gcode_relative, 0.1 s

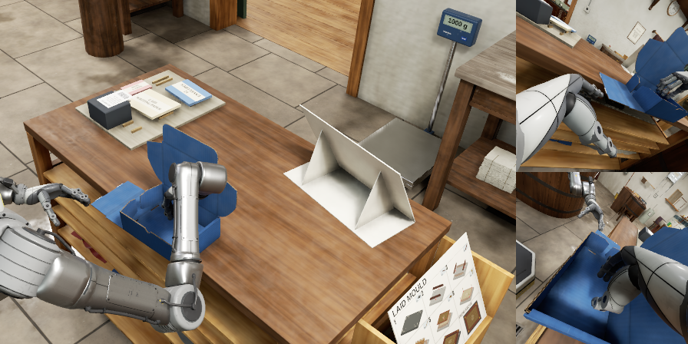R 580 -47 79, 0 0 -100, -7 100 0, 43, tips 14 21 134, 25 80 135, 7 80 135, -12 81 131. L 418 280 -3, 19 -91 -37, -98 -21 0, 104, tips 9 10 133, 24 -107 136, 7 -113 135, -12 -113 131. Base. Camera -127 -976 1189, 58 52 -63, 70 -72 5

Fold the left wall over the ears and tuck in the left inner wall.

T1 G91 G1 X0.5 Y-0.1 Z-17.2 A0.0 B0.0 C0.0 S42.5
T2 G91 G1 X1.8 Y-11.2 Z-4.1
